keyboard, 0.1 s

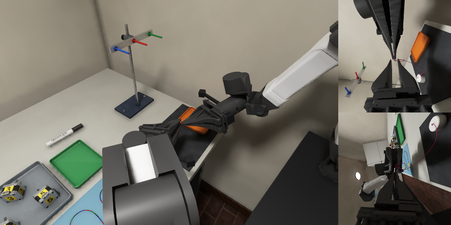R 54 419 413, -85 20 -48, 29 95 -12, 2. L 32 425 413, 44 2 90, 25 96 -14, 16. Camera 557, 0 67 74, 100 0 0

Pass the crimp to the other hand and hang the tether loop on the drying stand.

R> x2
